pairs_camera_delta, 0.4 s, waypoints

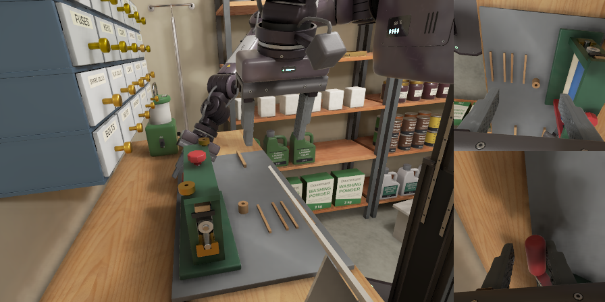R -121 72 693, -43 90 -9, 85 43 32, 36. L 72 -27 383, 2 80 60, -99 12 -12, 70. Base. Camera 371, -7 -92 -38

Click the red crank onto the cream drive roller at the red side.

R: position x=-6 y=-20 z=-8 rotation rx=-1.9 ry=-3.5 rz=+8.9 grip=-1 | base forward=+0 left=+0 turn_left=+0.0
